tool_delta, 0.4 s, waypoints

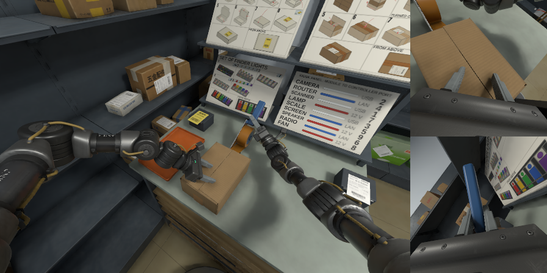R 240 520 650, -46 -35 82, 43 73 54, 22. L 23 577 366, 71 70 9, 13 0 -99, 60. Base. Head 0 45. Camera 697, 0 71 71, 100 0 0

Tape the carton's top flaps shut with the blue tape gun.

R510485506499500502478 L493501505500497500500 B500500500
